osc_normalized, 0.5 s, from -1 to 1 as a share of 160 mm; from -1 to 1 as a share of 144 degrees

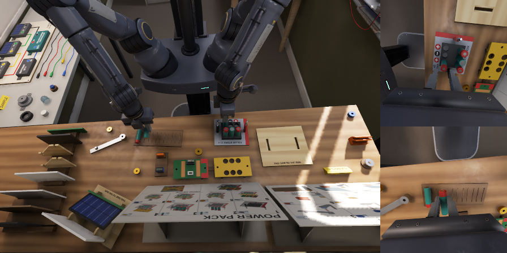R 366 -191 912, 1 4 -100, 0 100 4, 17. L 346 133 949, 0 -3 -100, 100 1 0, 27. Base. Camera 787 77 1659, -49 -10 -87, 0 99 -11

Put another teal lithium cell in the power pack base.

[-0.083, 0.563, 0.414, 0.118, -0.054, 0.255, 1.00, -0.012, -0.197, 0.297, -0.102, 0.041, 0.224, 0.39, 0.000, 0.000, 0.000]
